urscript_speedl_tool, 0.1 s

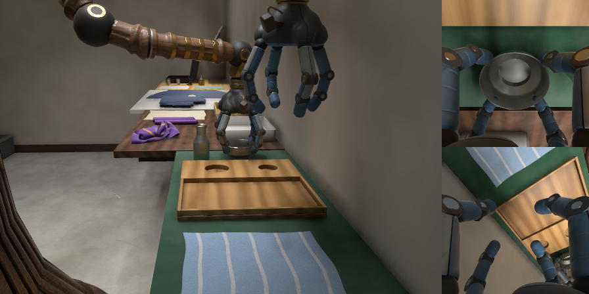R 128 108 725, 0 100 0, -26 0 96, 88, tips 0 -54 179, 54 0 179, 0 54 179, -54 0 179. L 58 308 1163, 0 100 0, -66 0 -75, 99, tips 0 59 179, 60 0 179, 0 -60 179, -58 0 179. Base. Camera 1159, 0 26 96, 100 -1 0

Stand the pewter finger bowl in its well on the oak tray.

speedl(in_tool([0.000, 0.000, 0.000, 0.00, 0.00, 0.00]), a=5) # right
rq_move(139) # right
set_thumb([0.000, 0.000, 0.000]) # right
set_index([0.000, 0.000, 0.000]) # right
set_middle([0.000, 0.000, 0.000]) # right
set_ring([0.000, 0.000, 0.000]) # right
speedl(in_tool([0.002, 0.003, -0.045, 0.00, 0.00, 0.00]), a=5) # left
rq_move(146) # left
set_thumb([0.000, 0.000, 0.000]) # left
set_index([0.000, 0.000, 0.000]) # left
set_middle([0.000, 0.000, 0.000]) # left
set_ring([0.000, 0.000, 0.000]) # left
set_base([0.000, 0.000, 0.00])
